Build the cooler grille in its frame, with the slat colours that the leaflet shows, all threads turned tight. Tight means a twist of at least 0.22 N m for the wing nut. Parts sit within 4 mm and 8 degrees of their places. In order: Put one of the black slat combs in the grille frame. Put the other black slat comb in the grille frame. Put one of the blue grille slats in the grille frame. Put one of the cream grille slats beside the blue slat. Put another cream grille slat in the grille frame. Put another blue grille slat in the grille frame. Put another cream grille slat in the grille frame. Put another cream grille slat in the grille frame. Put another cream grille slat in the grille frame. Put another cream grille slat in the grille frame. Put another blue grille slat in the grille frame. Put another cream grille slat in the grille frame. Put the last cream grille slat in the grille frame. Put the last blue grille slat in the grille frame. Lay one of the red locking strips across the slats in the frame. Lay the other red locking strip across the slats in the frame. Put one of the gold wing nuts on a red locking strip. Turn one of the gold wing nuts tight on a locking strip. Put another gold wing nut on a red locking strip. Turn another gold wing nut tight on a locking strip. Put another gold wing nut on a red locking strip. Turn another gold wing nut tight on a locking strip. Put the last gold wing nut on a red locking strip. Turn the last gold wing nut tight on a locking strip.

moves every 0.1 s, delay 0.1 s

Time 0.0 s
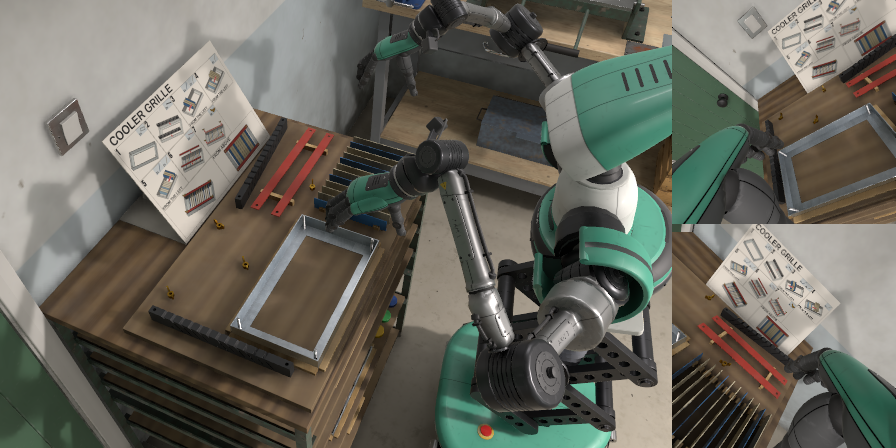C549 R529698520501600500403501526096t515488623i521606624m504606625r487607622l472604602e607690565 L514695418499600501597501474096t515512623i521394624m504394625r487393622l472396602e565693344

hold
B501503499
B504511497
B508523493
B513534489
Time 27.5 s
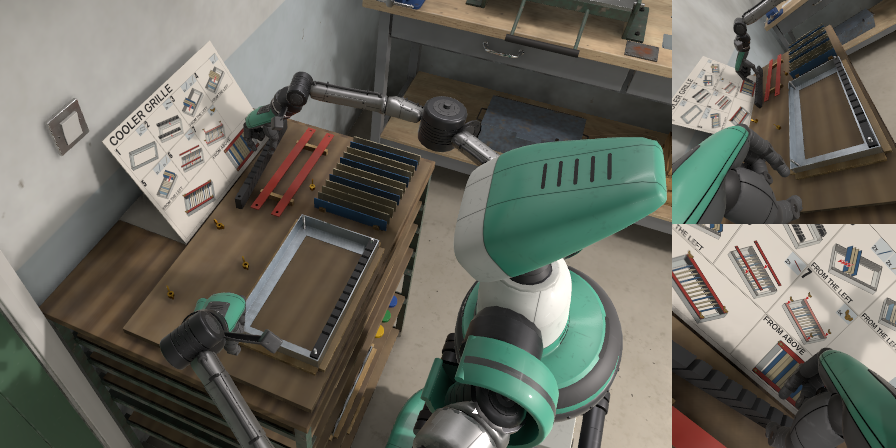C549 R454754531500600500404500530016t515526624i515569626m506544574r490540566l479539560e559711503 L459721376502600506492506400012t515472624i515434626m507456574r490460566l479461560e505703291

R500511500499500500500t500502500i500497500
R501508500t500504500i500494500
R501504500t500504500
R500501500t500504500i500494500
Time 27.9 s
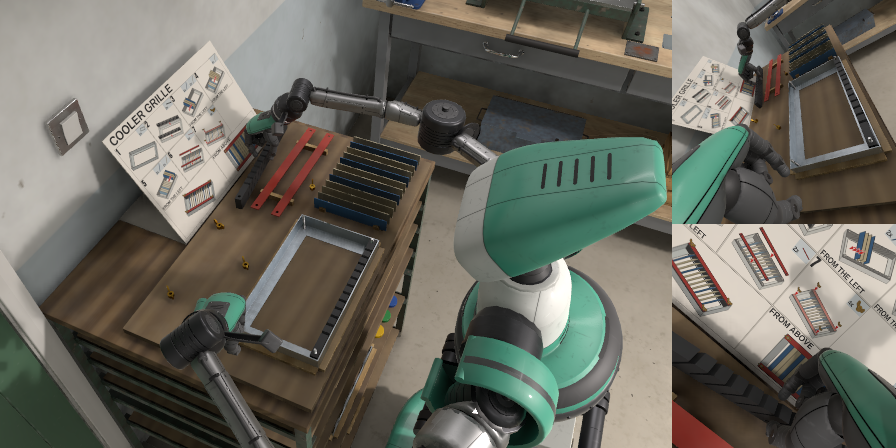C549 R454759531500600499404500530011t515528624i515565626m506544574r490540566l479539560e559713503 L459721376502600506492506400012t515472624i515434626m507456574r490460566l479461560e505703291

Rt500504500i501494500
Ri501494500
Rt500504500i500499499
R501499499t501504499i501494498
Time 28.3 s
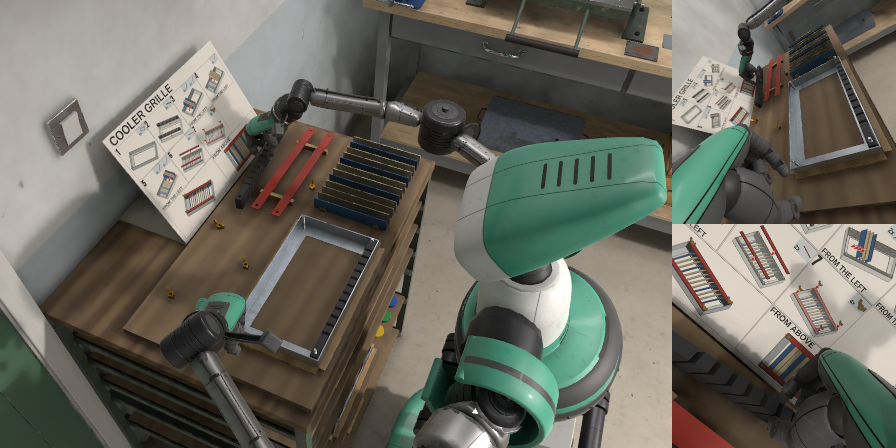C549 R454759531500600499404500530005t515531624i516560626m506544574r490540566l479539560e559713503 L459721376502600506492506400012t515472624i515434626m507456574r490460566l479461560e505703291

R501495498t501512496i502487495m500500497r500501498l500500498
R501490496t502518493i504479492r500500497l501500497
R502483486t502519493m500500497
R504479473i503480492m500500497r500500497l501500497e511487507
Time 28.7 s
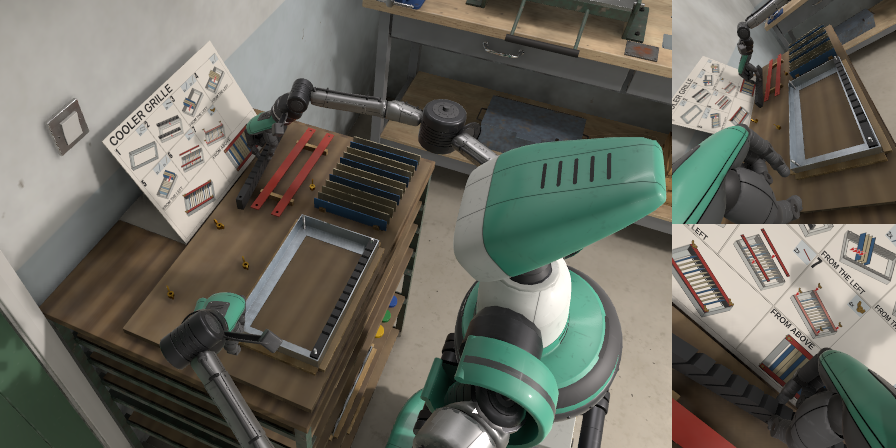C549 R454757530500600499404500530003t515533624i516558626m506544572r490541564l479539558e559712504 L459721376502600506492506400012t515472624i515434626m507456574r490460566l479461560e505703291

R506482458500501500500i501479492m500500497r500500497e514486508 Le501496500
R507487449500502500500m500500497l500500497
R508491444500503500500t504518494m500500497r500500497
R508493443
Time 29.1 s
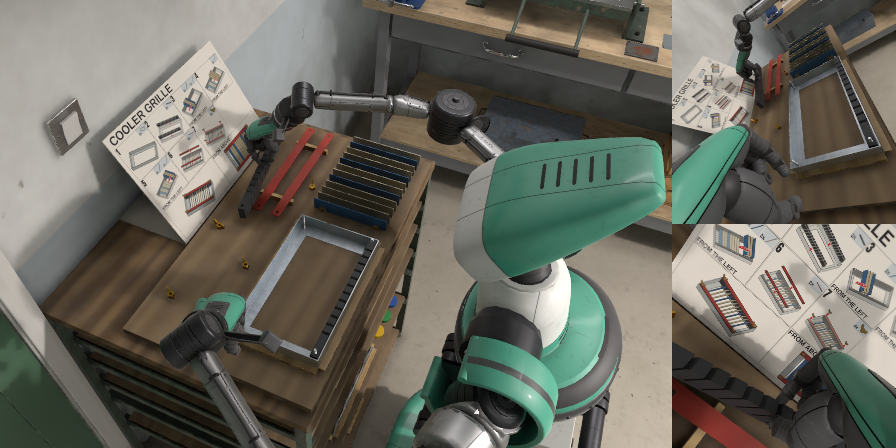C549 R457750512500600500405500531003t514533624i516558626m506544568r491540560l479539554e565707507 L459721376502600506492506400012t515472624i515434626m507456574r490460566l479461560e505702291

R508494443500502499500m500500497r499501497l500501498
R508494443500502499500e497492497
R507493443499502500500m500500497e494490495
R508493443499502500500e489489492
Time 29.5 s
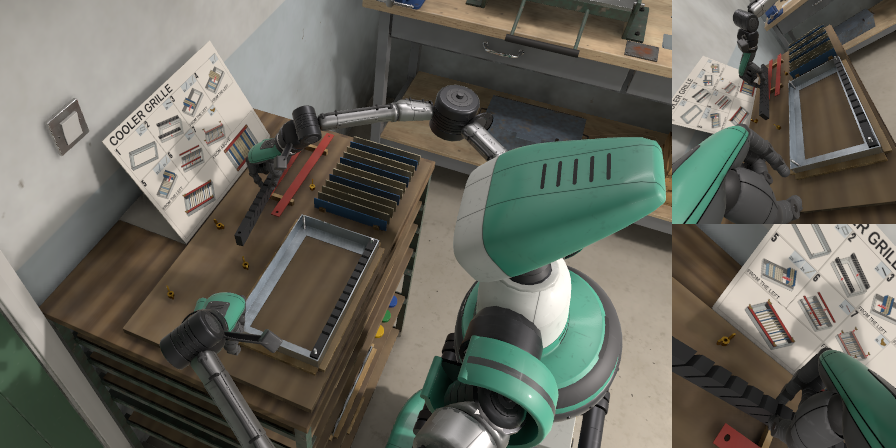C549 R460749492500600500406500534003t515533624i516558626m507544565r490541557l479540552e565705507 L459721376502600506492506400012t515472624i515434626m507456574r490460566l479461560e505702291

R508493443500502500500m500501498r500501499l500501499
R508494443500502499500
R507494443500502499500
R507494443500502500500r500502499l500501500
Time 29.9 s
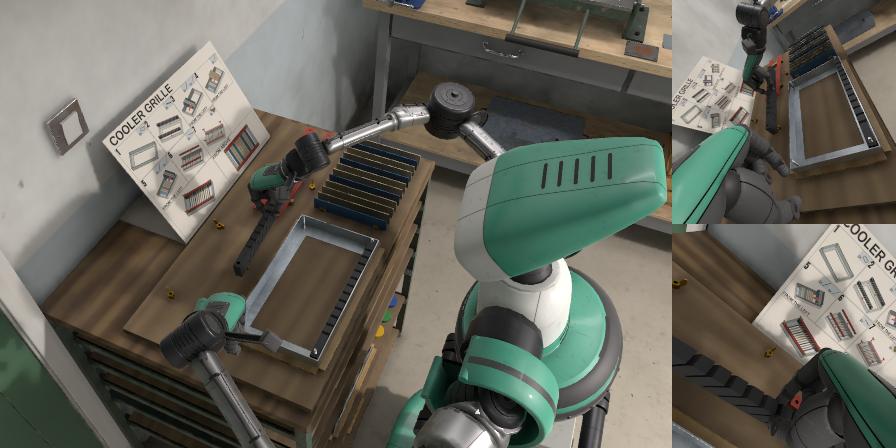C549 R463746468500600500407500537004t515533624i516558626m507545563r490541556l478541551e560702503 L459721376502600506492506400012t515472624i515434626m507456574r490460566l479461560e505702291

R507495447499502500500e480491482
R507498453499502500500e481493482
R505501468e486496486
R503502482e491499491
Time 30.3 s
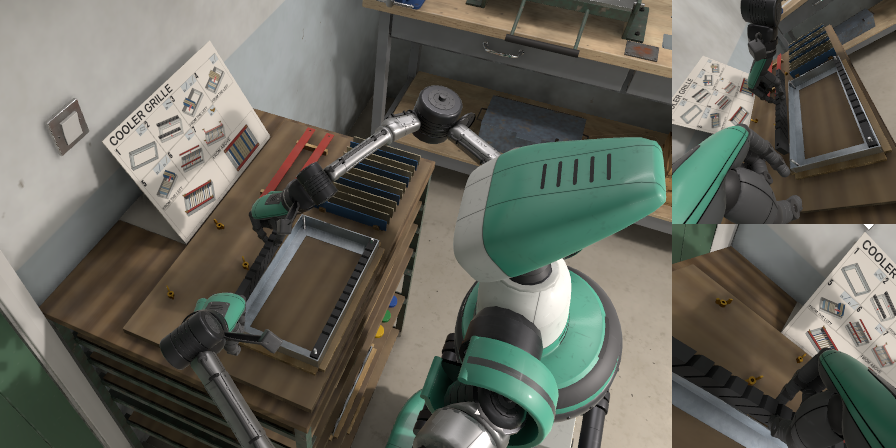C549 R467745445500600499408500540004t515533624i516558626m507545563r490543556l478542551e551699494 L459721376502600506492506400012t515472624i515434626m507456574r490460566l479461560e505702291

R502501493
R501501498
hold
hold
